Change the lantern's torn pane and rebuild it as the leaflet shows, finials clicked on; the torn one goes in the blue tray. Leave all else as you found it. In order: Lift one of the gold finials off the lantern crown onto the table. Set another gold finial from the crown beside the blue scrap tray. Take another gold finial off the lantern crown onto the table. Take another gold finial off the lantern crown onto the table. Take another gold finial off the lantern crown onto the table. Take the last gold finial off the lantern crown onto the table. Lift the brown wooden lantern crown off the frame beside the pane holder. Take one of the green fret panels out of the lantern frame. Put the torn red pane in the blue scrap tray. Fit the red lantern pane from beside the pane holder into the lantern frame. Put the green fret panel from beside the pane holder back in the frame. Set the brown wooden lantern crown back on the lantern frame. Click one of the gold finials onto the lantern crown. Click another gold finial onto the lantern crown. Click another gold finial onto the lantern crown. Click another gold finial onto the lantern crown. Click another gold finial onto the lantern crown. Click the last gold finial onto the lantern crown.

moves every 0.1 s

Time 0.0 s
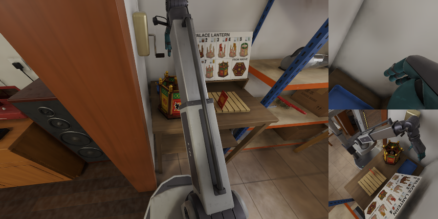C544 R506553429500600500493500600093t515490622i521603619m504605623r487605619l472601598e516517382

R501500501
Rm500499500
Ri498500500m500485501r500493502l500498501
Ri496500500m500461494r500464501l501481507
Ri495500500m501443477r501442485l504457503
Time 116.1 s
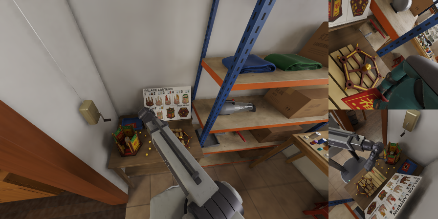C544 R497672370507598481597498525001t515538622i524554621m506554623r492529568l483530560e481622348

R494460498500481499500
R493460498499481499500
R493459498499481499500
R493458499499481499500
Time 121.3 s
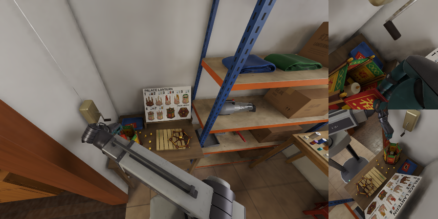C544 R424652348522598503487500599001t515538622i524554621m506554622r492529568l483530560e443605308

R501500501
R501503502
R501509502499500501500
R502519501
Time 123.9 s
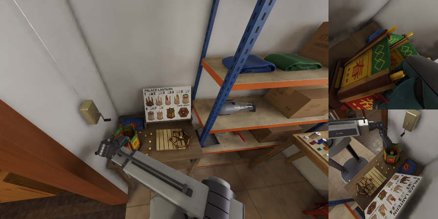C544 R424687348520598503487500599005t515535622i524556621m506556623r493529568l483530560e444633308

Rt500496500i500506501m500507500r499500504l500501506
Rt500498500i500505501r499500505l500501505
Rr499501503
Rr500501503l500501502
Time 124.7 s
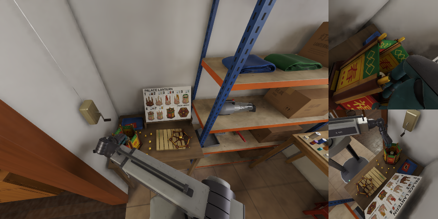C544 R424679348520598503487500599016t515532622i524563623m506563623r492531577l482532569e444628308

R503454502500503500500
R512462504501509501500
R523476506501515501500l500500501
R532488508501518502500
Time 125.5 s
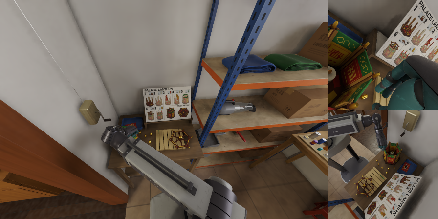C544 R445664353516599499526497596016t515532622i524563623m506563623r492531578l482532570e454615313

R536501517501519502500
R534503521502519502500
R532507524502519501500
R529512525502519501500
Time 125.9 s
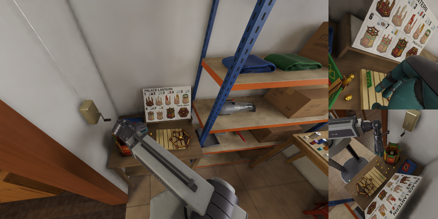C544 R460666362512599497555496583016t515532622i524563623m506563623r492531578l482532570e461617321

R526517526502519501500
R524520526501518501500
R523522525501518502500
R522523524502519502500
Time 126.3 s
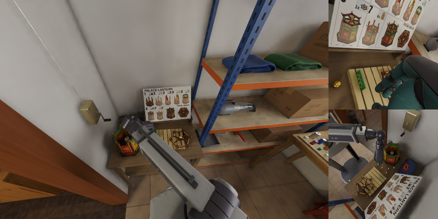C544 R470675372508600496576497565016t515532622i524563623m506563623r492531578l482532570e465623334

R521523525502519502500
R520523525502518501500
R520524524502518501500
R520524523502518502500
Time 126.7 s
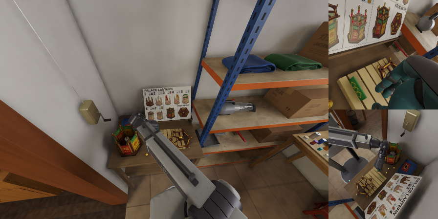C544 R478686382505600497591497542016t515532622i524563623m506563623r492531578l482532570e467632348

R520525523502519502500
R520525523502518502500
R518526522501517502500
R513524516501516502500
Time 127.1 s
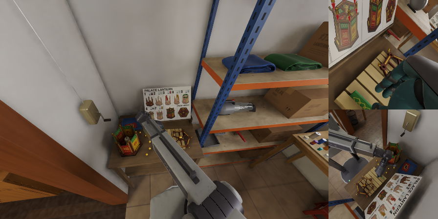C544 R485695391501600499598499519016t515532622i524563623m506563623r492531578l482532570e472641362

R508522509501513501500
R505513504501507500500
hold
hold
hold
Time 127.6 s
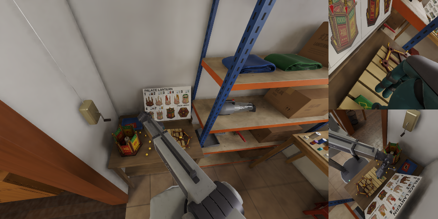C544 R487701393500600500600500507016t515532622i524563623m506563623r492531578l482532570e473646367

R500500501
hold
hold
R500500500
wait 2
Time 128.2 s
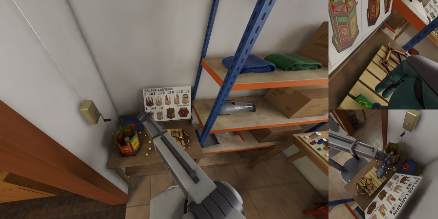C544 R487701393501600500600499507016t515532622i524563623m506563623r492531578l482532570e472646366

hold
R501511502500500501500t500504500i500496499m500497500
R500521502t500506500i500494499m500496500
R500520502i500496499m500496500
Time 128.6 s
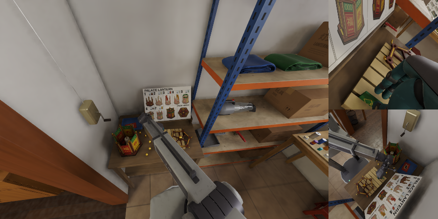C544 R487707393500600500600500507008t515536622i524558622m506560623r492531578l482532570e472649367

R501513501t500505500i500499500m500496500
R501506500t500505500i500498500m500496501
Rt500505500i500496499m500496500
Rt500503500i500495499m500495500
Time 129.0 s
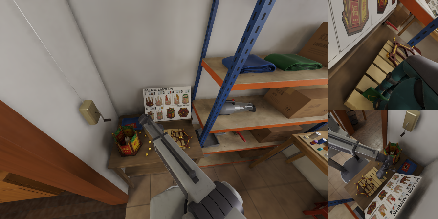C544 R487709393500600500600500507001t515540623i524556622m506556623r492531578l482532570e472652367

R501500501t500502499i500499500m500498499
Rt501508496i499499499m500497498r500500498l501500499
Ri499499500r500499496l501499496
Rt501508497i499497499m500496498
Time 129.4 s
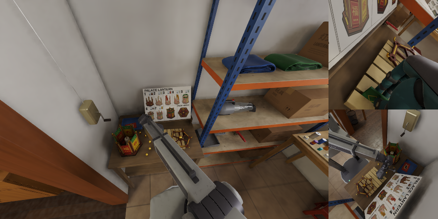C544 R487709393500600500600500507001t515541622i524557622m507556623r492531576l482532567e472652367

Rr500499496l501499496
Rr500499496l501499496
hold
Rr500499496l501500497
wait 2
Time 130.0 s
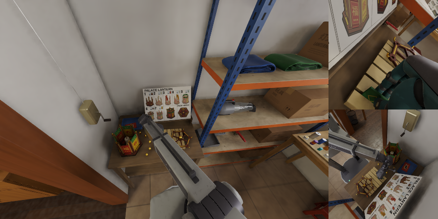C544 R487709393500600500600500507000t515540622i523556621m507556623r492529570l483531562e472652367

R502497500r500500497
R502494500
R501488501
R501483501
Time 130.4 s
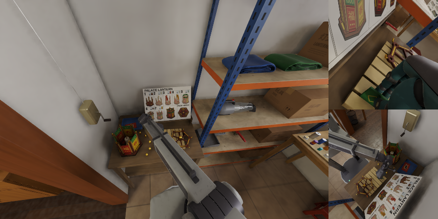C544 R487707393500600500600500507000t515540622i523556621m507556623r492529569l483531561e472650367

R501483500
R501486500
R500492501
hold
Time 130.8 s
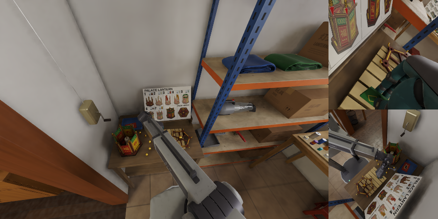C544 R487701393500600500600500507000t515540622i523556621m507556623r492529569l483531561e473645367

R501500501
hold
R501498500500499500500
R499490499500495500500
R496481497500490500500
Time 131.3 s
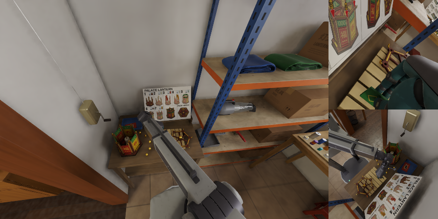C544 R487699393500600500599500510000t515540622i523556621m507556623r492529569l483531561e473644365

R489474492500486499500
R483470488500483498500
R480469485499481498500
R479469485499480499500
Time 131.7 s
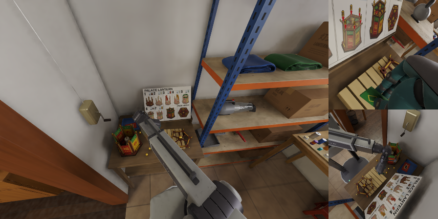C544 R481689389502600500595498530000t515540622i523556621m507556623r492529569l483531561e469634355

R479470485500481499500
R479470484500482499500
R478470484499481499500
R478471484499481499500
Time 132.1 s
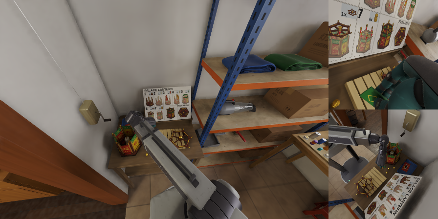C544 R471674381504600500581497559000t515540622i523556621m507556623r492529569l483531561e465623343

R478472484500481499500
R477472483500481499500
R477473483499481499500
R476475482499482499500
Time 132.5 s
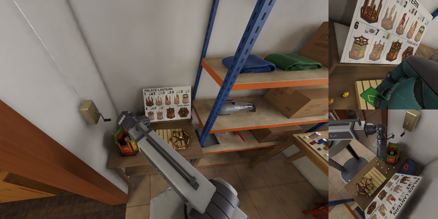C544 R460662374506600501561495579000t515540622i523556621m507556623r492529569l483531561e462613332

R474479481499482499500
R471482479499481499500
R470490478499481499500
R469497477499481499500
